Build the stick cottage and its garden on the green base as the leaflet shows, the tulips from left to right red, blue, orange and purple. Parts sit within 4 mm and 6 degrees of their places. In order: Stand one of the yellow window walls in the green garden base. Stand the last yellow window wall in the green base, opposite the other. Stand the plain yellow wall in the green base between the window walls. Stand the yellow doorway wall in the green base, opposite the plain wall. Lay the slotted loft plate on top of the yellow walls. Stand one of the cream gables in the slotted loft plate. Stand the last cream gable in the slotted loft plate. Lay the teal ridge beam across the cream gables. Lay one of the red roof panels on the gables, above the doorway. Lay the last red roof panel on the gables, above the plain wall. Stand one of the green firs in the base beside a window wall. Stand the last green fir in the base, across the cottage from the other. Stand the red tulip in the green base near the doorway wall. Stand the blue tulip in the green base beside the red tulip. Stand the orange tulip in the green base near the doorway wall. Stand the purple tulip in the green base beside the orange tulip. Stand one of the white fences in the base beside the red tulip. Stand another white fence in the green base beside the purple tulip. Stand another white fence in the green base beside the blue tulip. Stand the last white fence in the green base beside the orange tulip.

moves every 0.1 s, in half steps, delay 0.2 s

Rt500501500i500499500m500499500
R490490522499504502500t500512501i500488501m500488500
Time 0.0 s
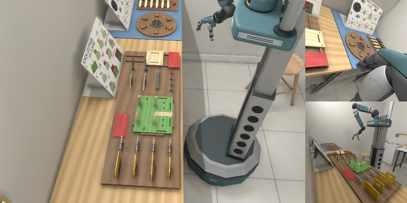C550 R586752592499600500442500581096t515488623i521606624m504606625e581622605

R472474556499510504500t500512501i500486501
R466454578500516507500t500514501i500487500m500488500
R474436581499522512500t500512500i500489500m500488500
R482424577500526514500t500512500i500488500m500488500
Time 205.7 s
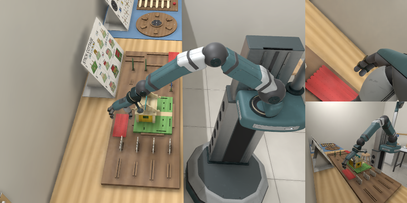C550 R468789465499600500400499506076t515501624i521592625m504592625e570682463

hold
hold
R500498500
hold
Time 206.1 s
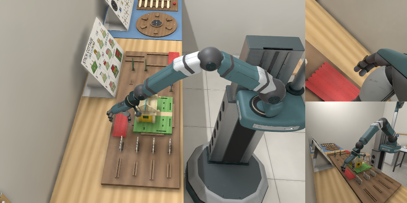C550 R467795465499600500400499507076t515501624i521592625m504592625e566688463

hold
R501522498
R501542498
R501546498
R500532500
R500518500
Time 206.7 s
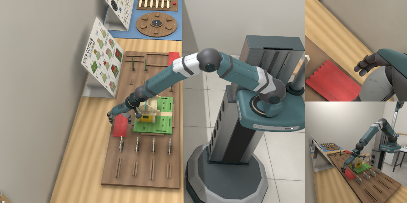C550 R467799465499600500400499507076t515501624i521592625m504592625e565690463

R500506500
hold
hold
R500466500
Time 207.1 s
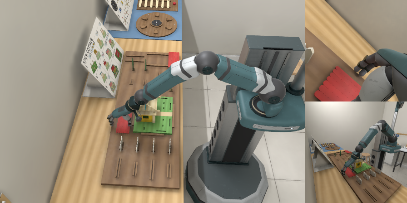C550 R467803465499600500400499507076t515501624i521592625m504592625e563693463

R500438500
R500446500
hold
hold
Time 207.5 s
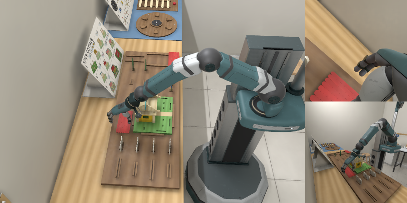C550 R467797465499600500400499507076t515501624i521592625m504592625e565689463

hold
R502498501
R509500504
R518502510500502500500
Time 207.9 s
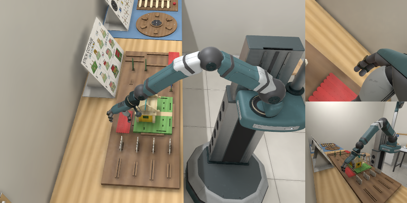C550 R467794465499600500400499507076t515501624i521592625m504592625e566688463

R519500511
R513500506
hold
hold
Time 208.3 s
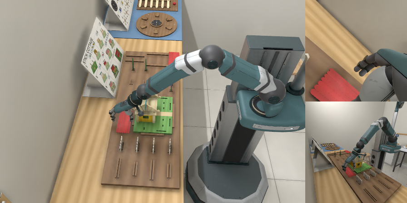C550 R470795467499600500400499508076t515501624i521592625m504592625e567686463

R502504501t500503500i500499500m500499500
R502522501t500506501i500498500
R503542499t500510501i500495501m500497500
R501544498t499500500i500499500m500498500
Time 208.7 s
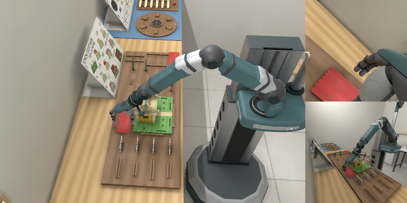C550 R471795467499600500400499508075t515502624i521592625m504592625e567686463

R500532500t500497500
R500516500
Rt500496500
Rt500495500
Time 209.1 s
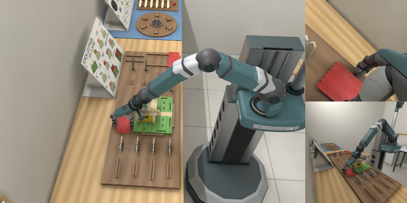C550 R470803467499600500400499508068t515507625i521590625m504590625e565690464

Rt500494499
Rt500501500i500495500m500495500
Rt500502500
Rt500504500i500495500m500495500
Ri500495500m500495500
Rt500503500i500495500m500495500
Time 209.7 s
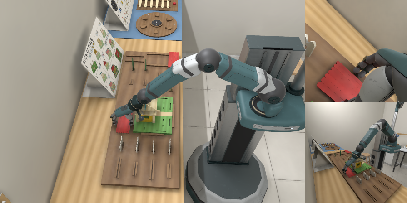C550 R470803467499600500400499508063t515509625i521586625m504586625e565691464

Rt500504500i500495500m500495500
Ri500495500m500495500
Rt500504500i500495500m500495500
Rt500504500i500495500m500499500
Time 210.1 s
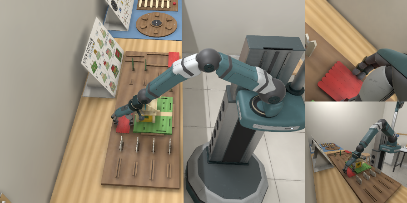C550 R471803467499600500400499508057t515510625i521581625m504582626e565691464

Rt500502500i500499500m500499500
Rt500507499i500496499m500497499
Rt500512499i500492499m500495499
Rt501514499i500491499
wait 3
R502498501
R502494501
R500486500
R501470498499500504500
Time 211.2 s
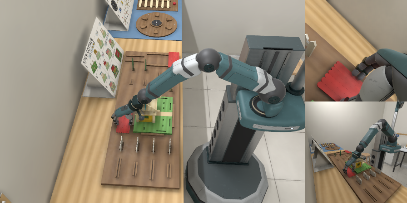C550 R471803467499600500400499508052t515512625i521578626m504580626e565691464

R502454497500500510500
R504444493503498521500
R504438491503498531500
R504436491502498536500
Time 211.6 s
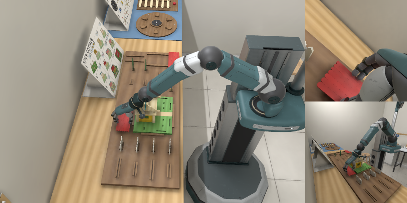C550 R471797467496600500400496508052t515512625i521578626m504580626e567686463

R506436492502498536500
R506438492502498533500
R504440491502498533500
R504440491501498534500
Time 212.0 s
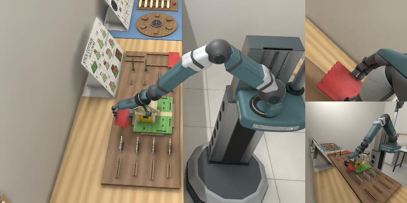C550 R471784465472596502404472506052t515512625i521578626m504580626e573677462

R504440491502498536500
R504438491502498536500
R504444491502498533500
R502464494500500522500
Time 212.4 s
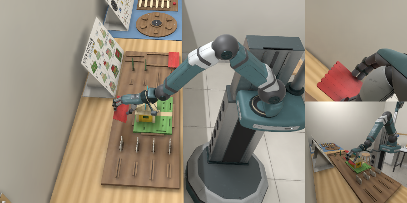C550 R471771463449586503414449504052t515512625i521578626m504580626e578671461

hold
R500500500
hold
B499500500
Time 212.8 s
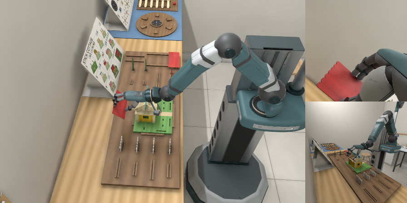C550 R471762462436577503423436503052t515512625i521578626m504580626e580670461

B490500500
B475500500
R499500504500500500500 B462500499
B457500499
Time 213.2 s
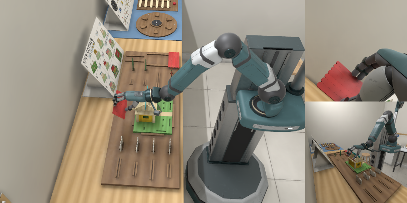C550 R471763463436577503423436503052t515512625i521578626m504580626e580670462

B463500499
R501500496 B478500500
hold
hold
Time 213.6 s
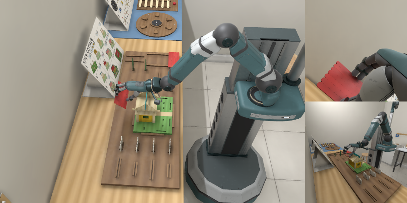C550 R472763480436577503423436503052t515512625i521578626m504580626e581670478

hold
hold
hold
hold
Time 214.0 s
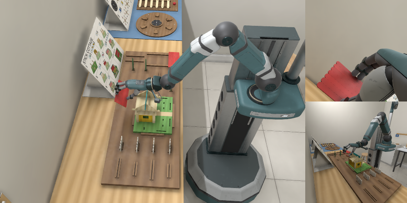C550 R472763481436577503423436503052t515512625i521578626m504580626e581670480

hold
R512496501
R533490498
R564484495
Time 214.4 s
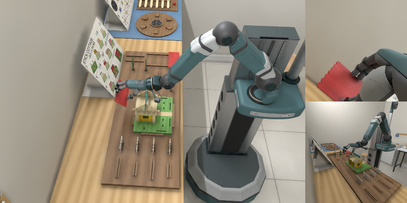C550 R472763481436577503423436503052t515512625i521578626m504580626e581670480

R591478494
R611476493
R619478492
R614482493
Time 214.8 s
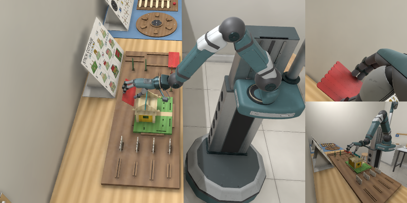C550 R484760480436577503423436503052t515512625i521578626m504580626e588663479

R594488494
R564494495
R531498497
hold
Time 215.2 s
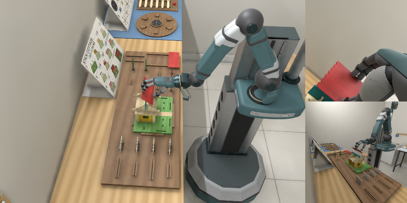C550 R505756479436577503423436503052t515512625i521578626m504580626e602654479

hold
hold
R500522500500500500500
R500548500
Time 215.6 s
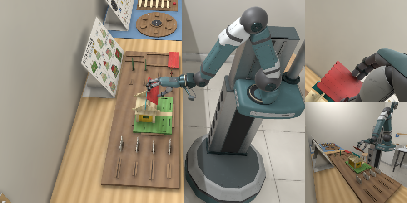C550 R511755479436577503423436503052t515512625i521578626m504580626e604653479

R497562501
R498558499
R502534501
R502512501
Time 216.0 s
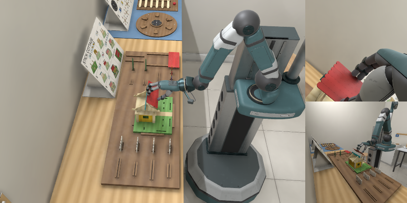C550 R510763479437577503423436503052t515512625i521578626m504580626e596658479

hold
hold
R500508500
R502516501
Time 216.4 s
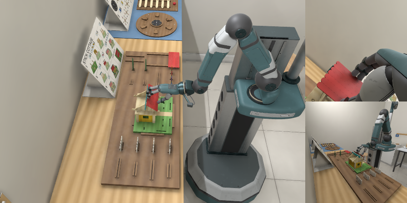C550 R511768479436577503423436503052t515512625i521578626m504580626e591661479

R502520501
R500518500
hold
hold
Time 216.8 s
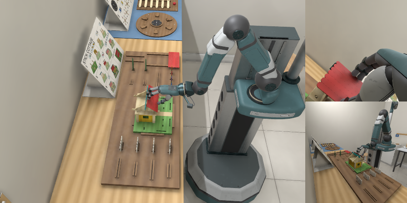C550 R511770479436577503423436503052t515512625i521578626m504580626e589662479

hold
R500504500
R500510500
R500510500
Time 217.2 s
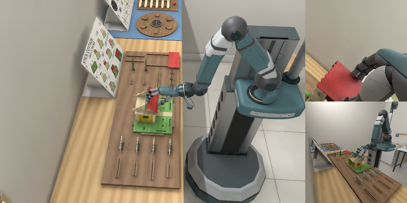C550 R511772479436577503423436503052t515512625i521578626m504580626e588664479

R500508500
R500506500
R500504500
hold
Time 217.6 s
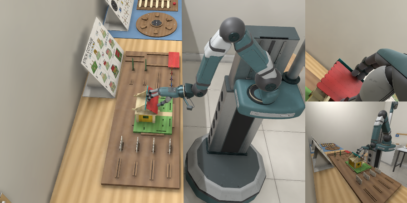C550 R511774479436577503423436503052t515512625i521578626m504580626e586665479

hold
Rt501512499i500493499m500496499
Rt500506499i500498499m500499499
Rt500499500i500505500m500503500
Rt500497500i500507500m500504500
R500500500t500495500m500504500
hold
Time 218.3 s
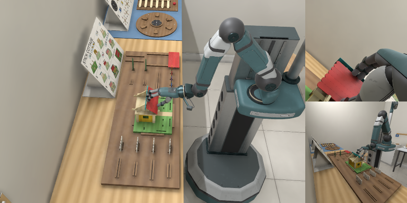C550 R511774479436577503423436503053t515513625i521579625m504581625e586665479

Rm500501500
hold
R507492500t500501500
R520476499t500501500
R523472499
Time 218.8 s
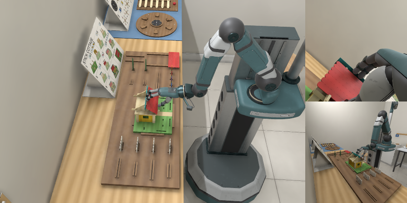C550 R511774479436577503423436503062t515508625i521585625m504585625e585665479

R513484499
R503496499
hold
hold
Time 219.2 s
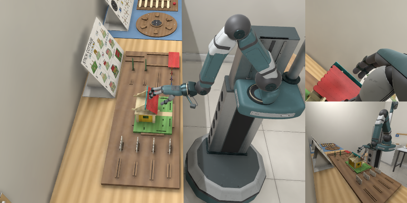C550 R514770479436577503423436503061t515509625i521585625m504585625e590662479

B498500500
B492500500
B483500500
B473500499
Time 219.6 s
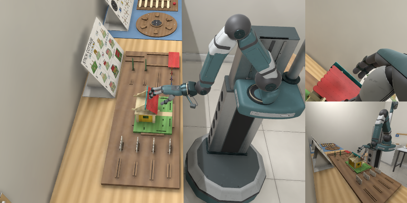C550 R514770479436577503423436503061t515509625i521585625m504585625e590661479

B464500499
B456500499
B448500499
B442500499
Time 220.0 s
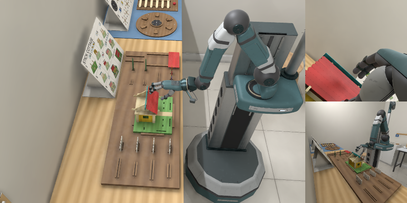C550 R515770489436577503423436503061t515509625i521585625m504585625e591661490

B437500499
B432500499
B429500499
B428500499
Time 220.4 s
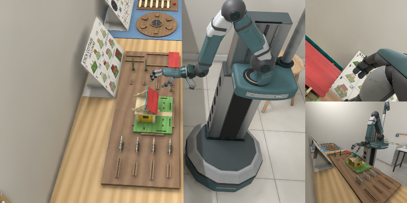C550 R516770513436577503423436503061t515509625i521585625m504585625e592661513

B427500499
B427500499
B429500499
B433500499
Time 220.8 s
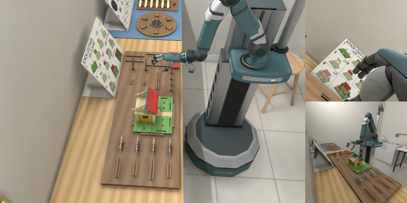C550 R518770543436577503423436504061t515509625i521585625m504585625e594661543

B437500499
B443500499
B449500499
B457500499
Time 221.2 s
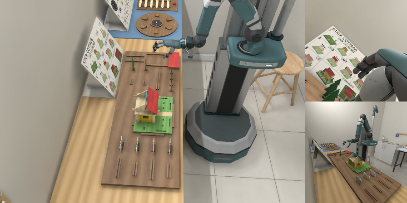C550 R519770572436577503423436504061t515509625i521585625m504585625e596661571

B465500499
B474500500
B483500500
hold
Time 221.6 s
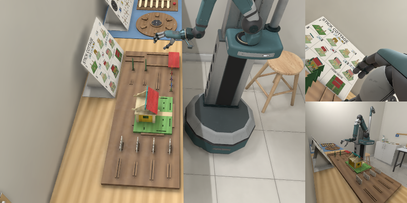C550 R521770591436577503423436504061t515509625i521585625m504585625e597661590

hold
hold
R500502500 B500500500
R504510501500500493500
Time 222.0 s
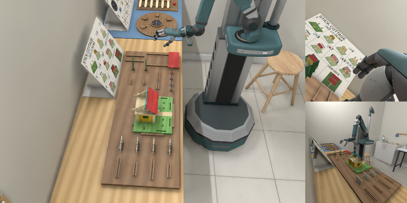C550 R521770595436577504423436504061t515509625i521585625m504585625e597661595

R510526500499500480500
R521542497498500467500
R533556498498500457500
R546562497496500449500
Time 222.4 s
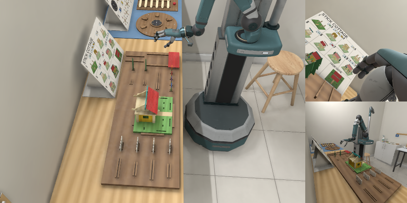C550 R522773595441581503419441504061t515509625i521585625m504585625e597661594

R556560497495500446500
R563552497497500447500
R560540497498500453500
R550526498499500463500
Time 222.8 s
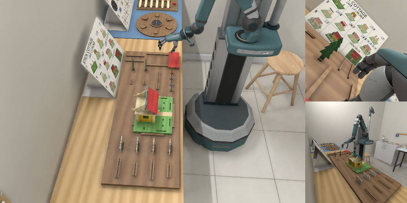C550 R532786594471596501404471505061t515509625i521585625m504585625e600659594

R533514498499500477500
R514504500500500490500
hold
hold
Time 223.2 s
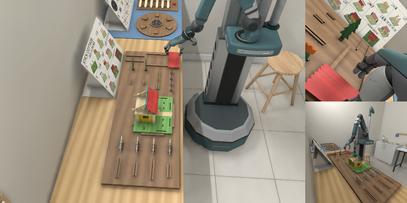C550 R543792593497600500400497506061t515509625i521585625m504585625e603657594

hold
R498522499t500492500i500507500m500508500
R498544499499500497500
R498546499t500494500
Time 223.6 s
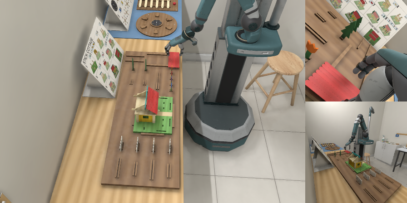C550 R544792594498600500400498506062t515509625i521585625m504585625e603657594

R500532500i500502500
hold
R500504500
R500502500
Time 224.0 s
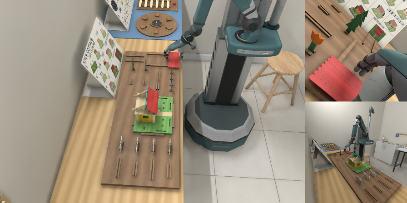C550 R544800593500600500400500506076t515501625i521592625m504593625e596662594

hold
Rt500504500i500495500m500495500
hold
Ri500496500m500495500
